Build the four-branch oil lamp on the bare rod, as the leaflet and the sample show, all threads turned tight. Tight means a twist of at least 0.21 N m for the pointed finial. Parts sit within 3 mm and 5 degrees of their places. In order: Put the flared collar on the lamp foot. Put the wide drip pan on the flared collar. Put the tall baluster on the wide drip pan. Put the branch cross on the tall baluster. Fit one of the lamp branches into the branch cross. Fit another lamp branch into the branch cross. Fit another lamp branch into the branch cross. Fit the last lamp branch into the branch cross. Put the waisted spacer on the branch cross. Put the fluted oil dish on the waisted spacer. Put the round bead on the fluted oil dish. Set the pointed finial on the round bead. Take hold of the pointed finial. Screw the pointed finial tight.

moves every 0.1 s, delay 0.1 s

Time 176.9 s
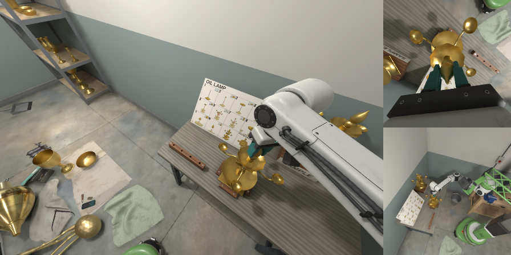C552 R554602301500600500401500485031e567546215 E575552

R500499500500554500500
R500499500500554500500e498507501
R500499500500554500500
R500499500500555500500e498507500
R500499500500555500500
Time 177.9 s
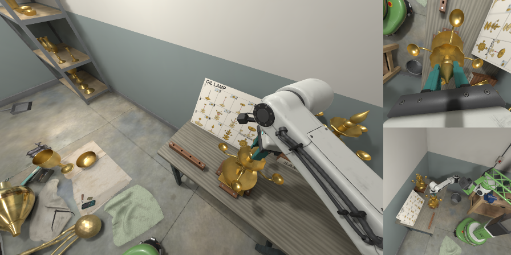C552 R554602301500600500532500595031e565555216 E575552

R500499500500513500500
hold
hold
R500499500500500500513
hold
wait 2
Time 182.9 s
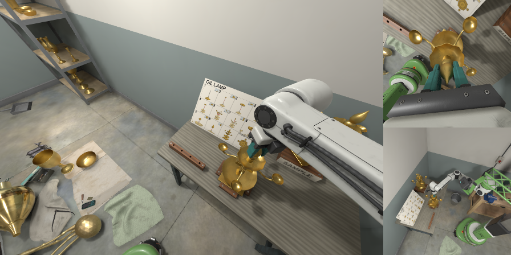C552 R554603301500600500599500513031e568537216 E575552

R500500500500554500500
R500500500500554500500
R500500500500554500500e500504499
R500500500500554500500
R500500500500554499500
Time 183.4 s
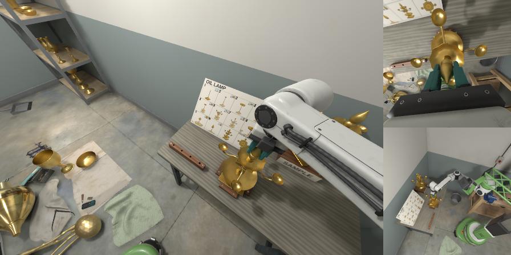C552 R554603301500600500573500432031e568538216 E575552

R500499500500554499500e499505501
R501499500500555500500
R501499500500555500500e500502499
R501499500500554500500
R500499500500554500500
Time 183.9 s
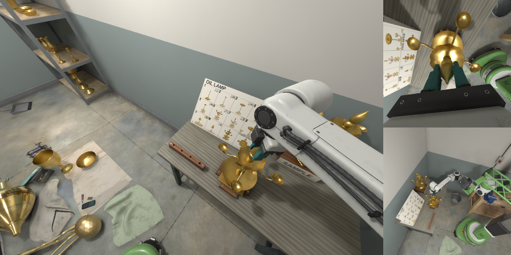C552 R554603301500600500485500401031e568541216 E575552

R500499500499555500500e499504500
R500499500499555500500
R500499500499554500500
R500499500500554500500e499506500
R500499500500554500500
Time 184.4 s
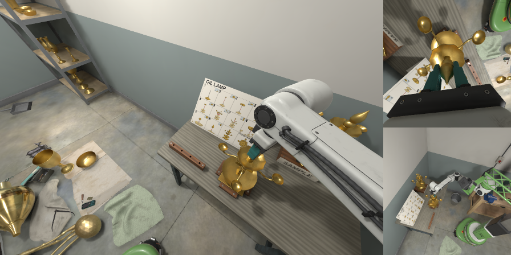C552 R554603301500600500414500449031e568544216 E575552

R500499500500554500500
R500499500500555500500e499505499
R500499500500555500500
R500499500500554500500
R500499500500554500500e498508500
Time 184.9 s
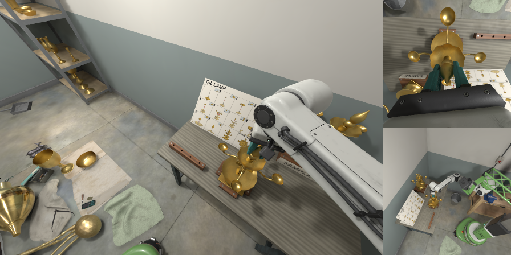C552 R554603301500600500414500551031e567548216 E575552

R500499500500554500500
R500499500500555500500
R500499500500555500500e497509501
R500499500500554500500
R500499500500554500500e497508501
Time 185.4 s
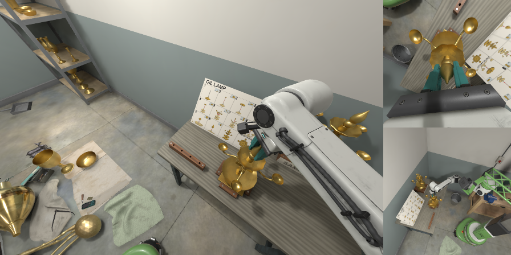C552 R554603301500600500494500600031e565553216 E575552

R500499500500551500500
R500499500500533500500
hold
R500499500500502500500
hold
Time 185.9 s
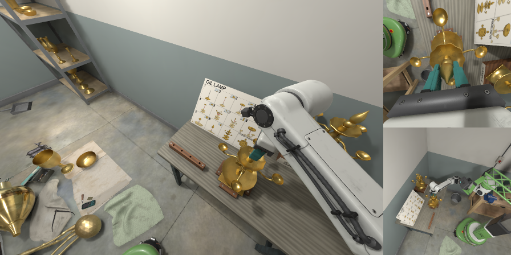C552 R554603301500600500558500581031e564557216 E575552

hold
R500499500500500500513
hold
hold
hold
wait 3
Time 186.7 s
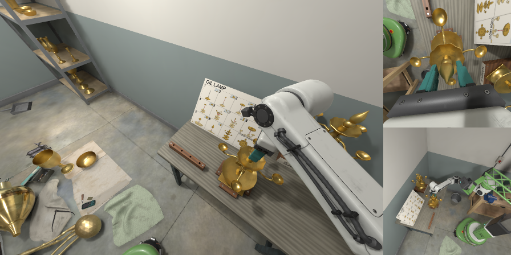C552 R555603301500600500558500581044e564557216 E575552

hold
R500499500500488500500
R500499500500468500500e503492500
R500500500500452500500
R500500499500446500500e504489500
R499500500500446500500
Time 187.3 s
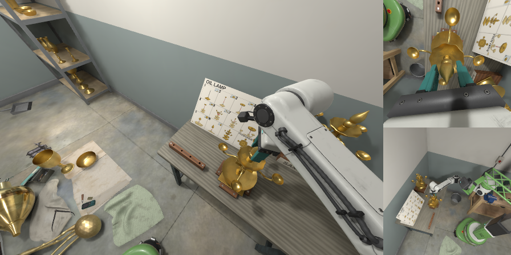C552 R555603301500600500523500597044e565554216 E575552

R500500499500446500500e504488499
R500499500500446500500
R501499500500446500500
R500499500500446500500e502491500
R499500499500445500500
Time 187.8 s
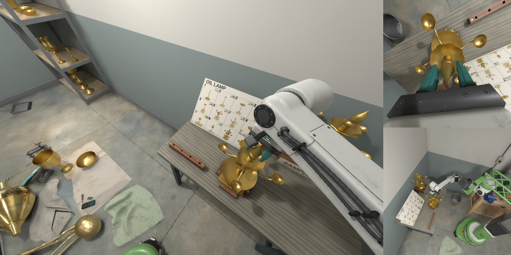C552 R555603301500600500432500574044e566549216 E575552

R500500499500445500500
R500500500500446500500e502490501
R500499500500446500500
R500499500500446500500
R500500500500446500500e501493501
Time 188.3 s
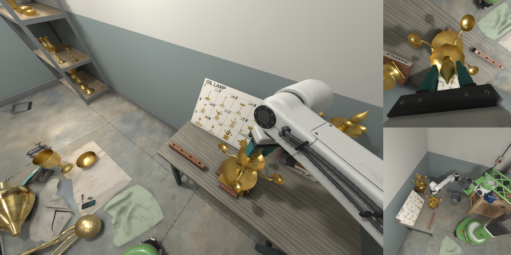C552 R555603301500600500401500485044e568545215 E575552

R500500500500446500500
R499500500500446500500
R500499500500446500500e501494499
R500499500500445500500
R500499500500445500500e501493499
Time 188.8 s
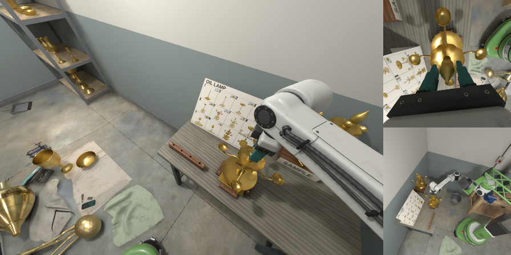C552 R554603301500600500448500414044e568542216 E575552

R499501500500446500500
R500500500500446500500
R500499500500446500500e501493499
R500499500500446500500
R500499499500446500500
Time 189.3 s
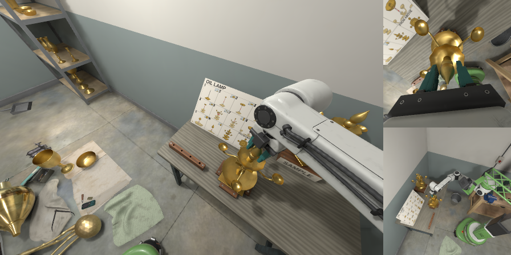C552 R554603301500600500551500414044e568539216 E575552

R500500499500446500500e500497501
R500500500500445500500
R500500500500445500500e500495501
R499501500500457501460
R500499500500478501460
